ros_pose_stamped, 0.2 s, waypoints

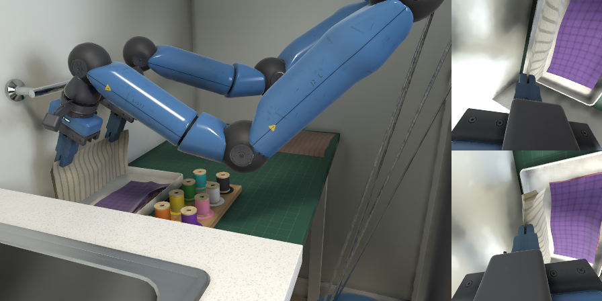R 701 128 154, 47 -2 -88, -88 4 -47, 2. L 708 293 155, 47 -2 -88, -88 4 -47, 2. Base. Camera 148 891 437, 30 -89 -35, -95 -31 -3
right_pose: {position: {x: 0.7006, y: 0.1283, z: 0.1543}, orientation: {x: -0.669, y: 0.703, z: -0.172, w: 0.168}}
right_gripper: {position: 0.0019}
left_pose: {position: {x: 0.7080, y: 0.2933, z: 0.1547}, orientation: {x: -0.672, y: 0.701, z: -0.175, w: 0.165}}
left_gripper: {position: 0.0020}
base: {forward: 0.0000, left: 0.0000, turn_left: 0.000}

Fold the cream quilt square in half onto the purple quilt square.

right_pose: {position: {x: 0.7006, y: 0.1278, z: 0.1542}, orientation: {x: -0.669, y: 0.703, z: -0.173, w: 0.167}}
right_gripper: {position: 0.0000}
left_pose: {position: {x: 0.7080, y: 0.2936, z: 0.1547}, orientation: {x: -0.672, y: 0.700, z: -0.175, w: 0.166}}
left_gripper: {position: 0.0000}
base: {forward: 0.0000, left: 0.0002, turn_left: 0.001}
